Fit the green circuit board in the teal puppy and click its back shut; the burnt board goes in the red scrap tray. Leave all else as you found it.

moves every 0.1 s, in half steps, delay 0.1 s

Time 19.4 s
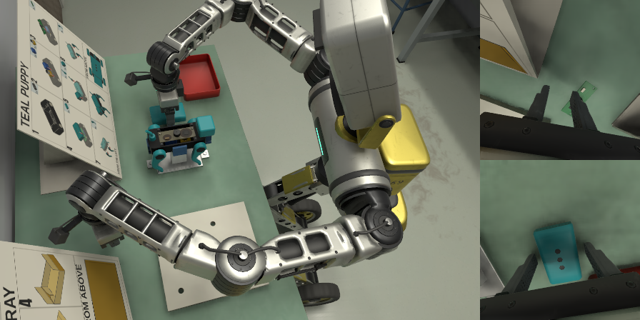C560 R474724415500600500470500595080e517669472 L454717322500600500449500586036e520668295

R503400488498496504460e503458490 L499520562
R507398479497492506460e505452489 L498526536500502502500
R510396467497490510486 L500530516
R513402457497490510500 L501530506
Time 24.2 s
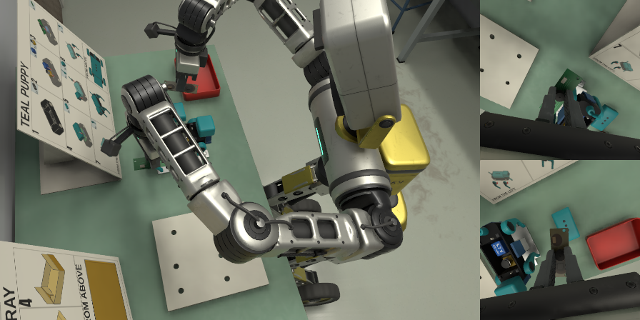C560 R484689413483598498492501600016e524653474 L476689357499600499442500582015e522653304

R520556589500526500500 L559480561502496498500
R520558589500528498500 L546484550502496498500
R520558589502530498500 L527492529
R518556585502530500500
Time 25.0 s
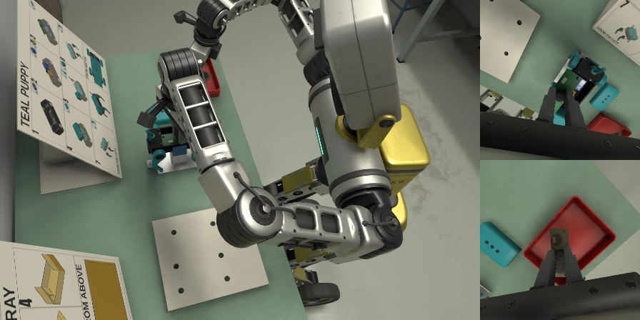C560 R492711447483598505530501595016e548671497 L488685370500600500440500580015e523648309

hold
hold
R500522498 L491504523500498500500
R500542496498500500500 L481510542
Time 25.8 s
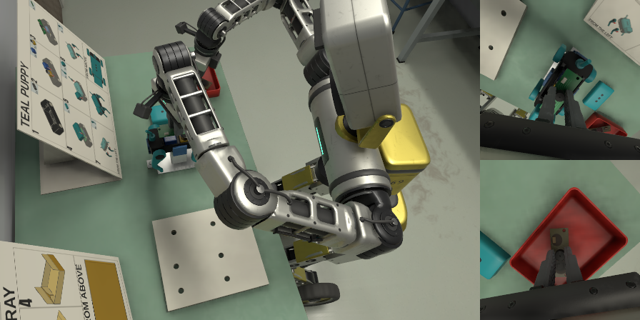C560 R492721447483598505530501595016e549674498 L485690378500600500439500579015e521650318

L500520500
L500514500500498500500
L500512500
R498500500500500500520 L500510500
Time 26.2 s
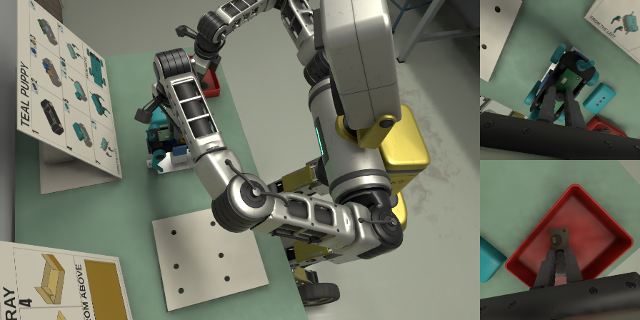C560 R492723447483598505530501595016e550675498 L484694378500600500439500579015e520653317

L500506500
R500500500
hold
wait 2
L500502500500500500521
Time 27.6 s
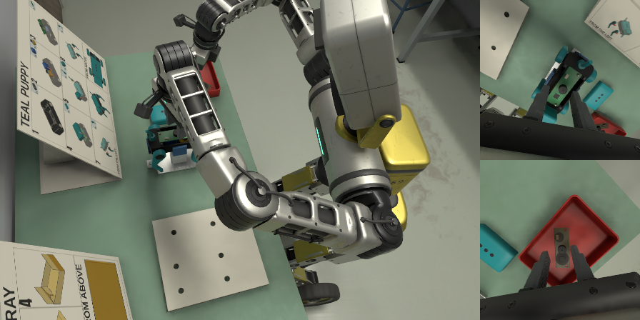C560 R491712446484599504528500596036e548671497 L486686375499600500439500579036e522650317

R455458454501462488540 L529486411500502500500e527476409
R453488438499458488540 L531492409e533478409
R459514425499460490536 L531496407
R466530417501464490500 L531496409
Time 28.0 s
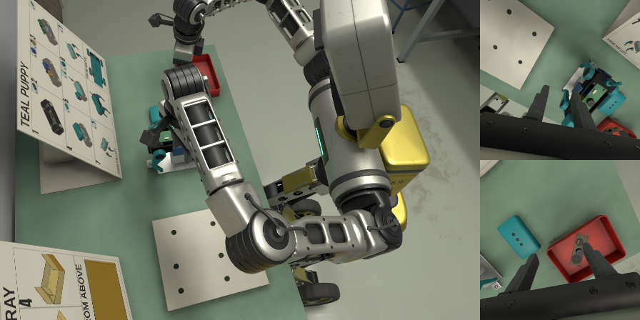C560 R481705436491600501502499600080e535664489 L492683356499600500439499579036e527645298

R470538414501464490500 L531494409498500498500
R475538422499466490500 L528494417e541502430
R481532437499472492500 L523496428e545490443
R487520458498480496500 L516498452e535490464
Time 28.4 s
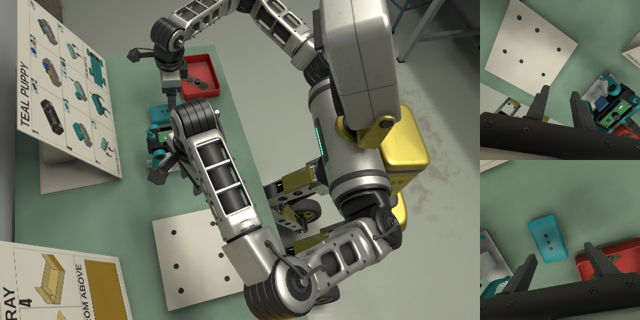C560 R475713419499600500477500597080e522664476 L498682338499600500439500580036e534646281

R494510479 L509498479
hold
hold
hold
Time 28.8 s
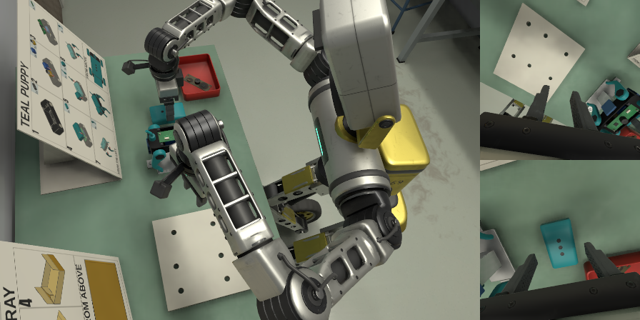C560 R474714415500600500470500596080e518664472 L499682334500600500439500580036e539645276

R500522502e500498500
R500542502e500510504
R500548502e498520504
R498542500e498516502
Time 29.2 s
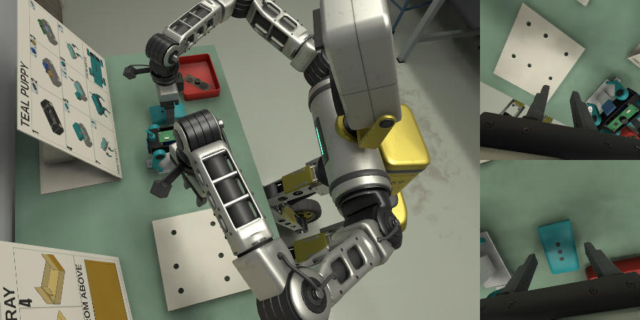C560 R474720415500600500471500596080e518665472 L499682334500600500439500580036e539645276

R500524500
R500508500
hold
R500500500500500500470
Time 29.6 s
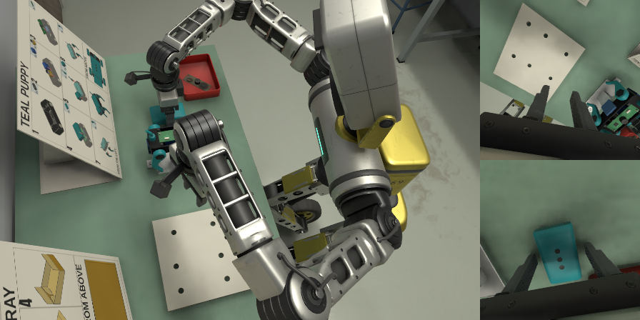C560 R474724415500600500471500596080e518667472 L499682334500600500439500579036e539645276

hold
hold
hold
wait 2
R500462496
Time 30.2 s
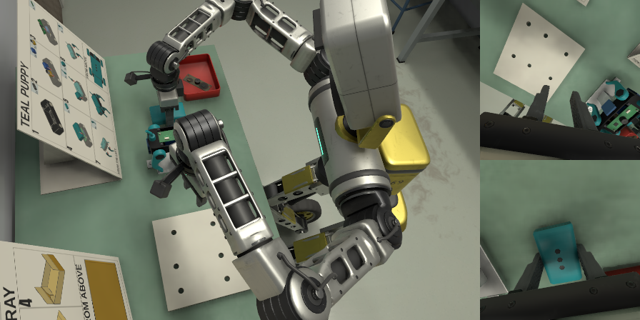C560 R474724415500600500471500596055e518667472 L499682334500600500439500580036e539645276

R503424490
R506402481
R509398473
R510396465
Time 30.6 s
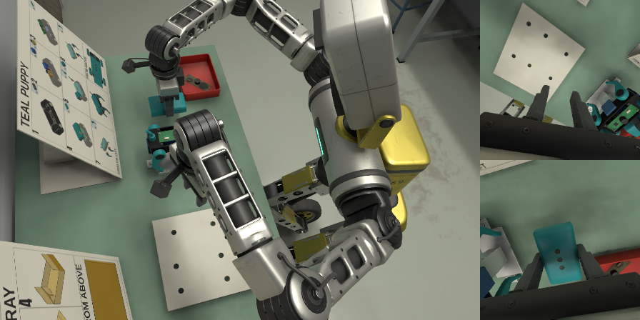C560 R475709412500600500471500596055e518662471 L499682334500600500439500580036e539645276

R513400457
R517414442e492450451
R523432424e489452440
R529458409e486464434
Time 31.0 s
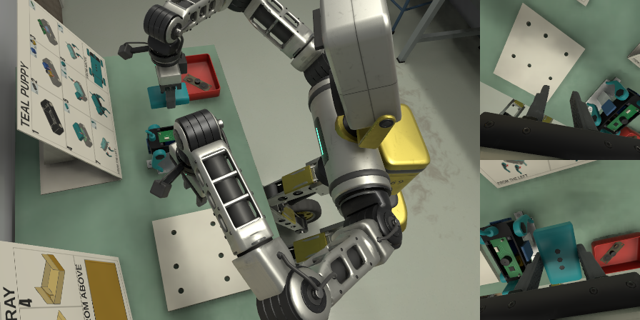C560 R478689401500600500471500596055e516653462 L499682334500600500439500580036e539645276

R532482403
R527498413
R520504430
R513504459
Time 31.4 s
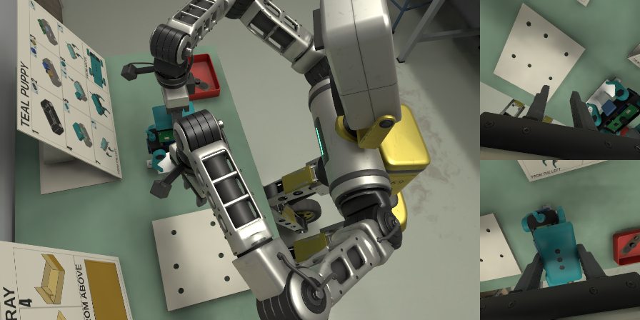C560 R484685382500600500471500596055e512647448 L499682334500600500439500580036e539645276

hold
L500500500
hold
R500504500
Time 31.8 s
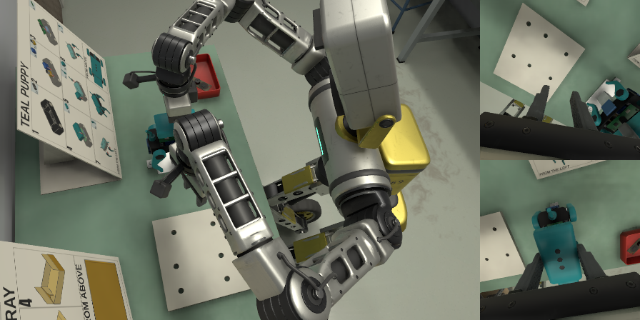C560 R485685379500600500471500596055e512647444 L499682334500600500439500579036e539645276

R500518500
R500534500
R498536502500502502500
R498528502
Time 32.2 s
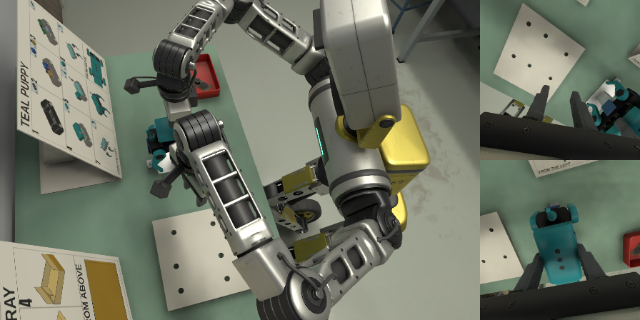C560 R485690379500600500471500596055e511648445 L499682333500600500439500580036e539645276

R500520500500500500500
R500516500
R500512500
R500510500
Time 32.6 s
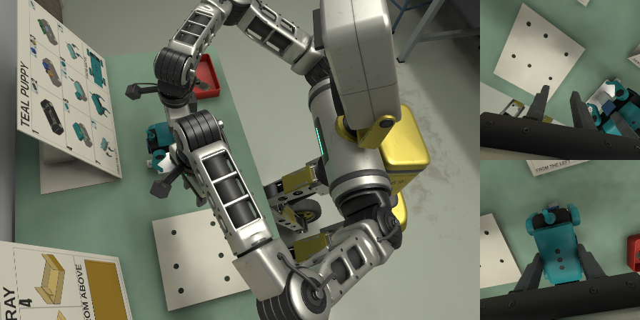C560 R485694379500600500471500596055e510650446 L499682333500600500439500579036e539645276

R500508500
hold
R500502500
R500496500
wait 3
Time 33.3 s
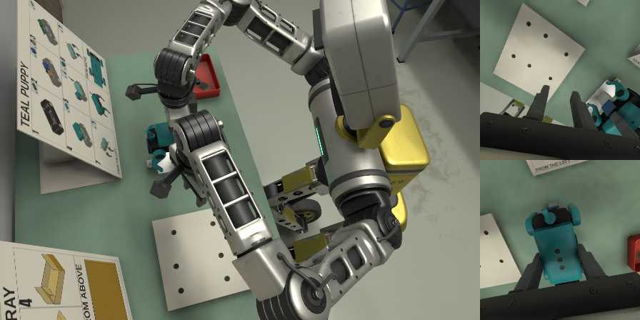C560 R485694379500600500471500596055e510651446 L499682333500600500439500579036e539645276

R500500500
R500502500500500500525
hold
hold
hold
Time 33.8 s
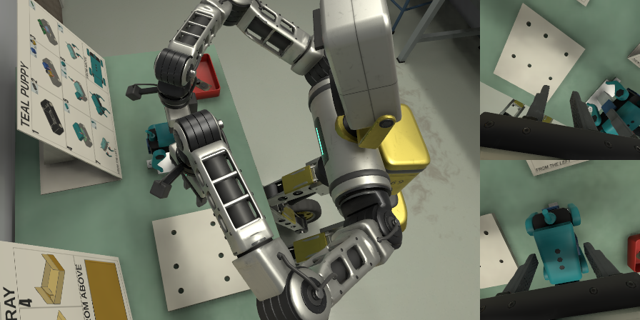C560 R485694379500600500471500596080e510651446 L499682333500600500439500579036e539645276

R500494500
R500466500e509478495
R502432502
R506412515
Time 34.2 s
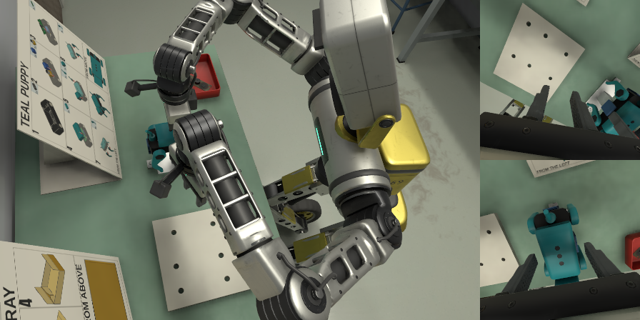C560 R485690379500600500471500596080e511649446 L499682334500600500439500580036e539645276

R511410529e527456509
R514422536e534452518
R514440532e532458516
R508468519e521476511
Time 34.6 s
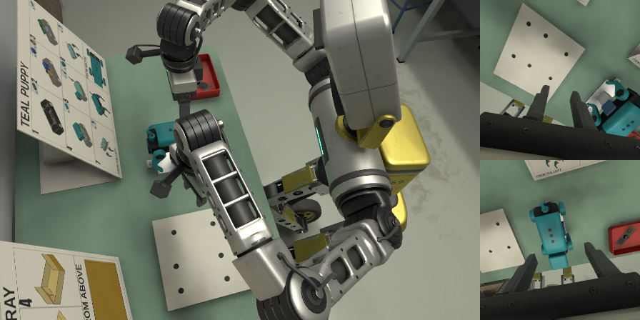C560 R488672385500600499471500596080e516640447 L499682334500600500439500580036e539645276

hold
hold
hold
hold
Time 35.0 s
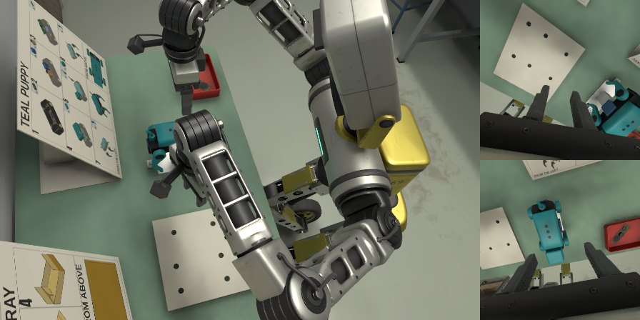C560 R488669386500600500471500596080e519637448 L499682333500600500439500579036e539645276

hold
hold
hold
hold
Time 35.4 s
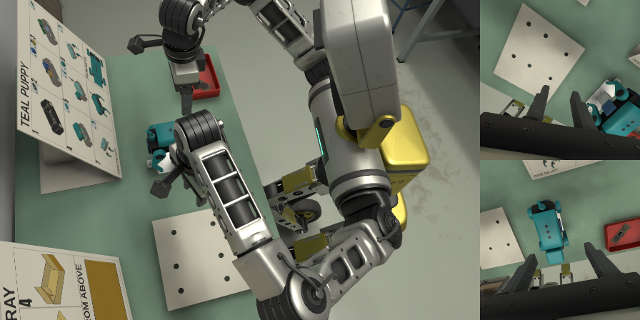C560 R488670386500600500471500596080e519637448 L499682333500600500439500579036e539645276

hold
hold
hold
hold
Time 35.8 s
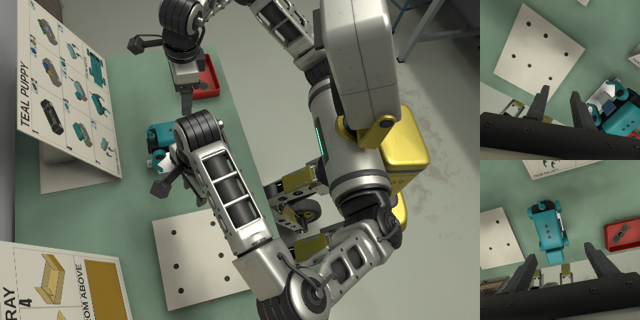C560 R488670386500600500471500596080e519637448 L499682333500600500439500579036e539645276

done
